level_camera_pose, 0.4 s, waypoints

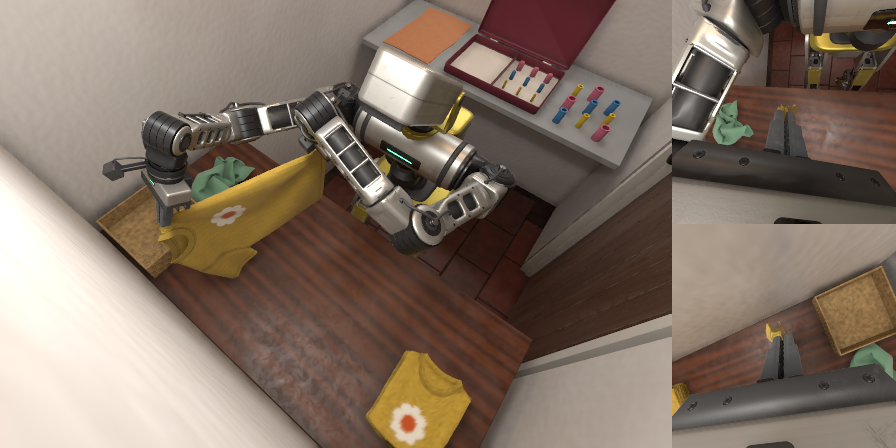R -337 633 380, -32 91 -26, -63 0 78, 3. L -15 635 591, 4 90 44, 64 32 -70, 3. Base. Camera 1811, 3 86 51, 100 -3 0
R416658345468591474437500578003 L496659398504590544564532430003 B500500500

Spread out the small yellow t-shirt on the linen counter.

R415657345468591474437500578001 L496658398504590544564532430000
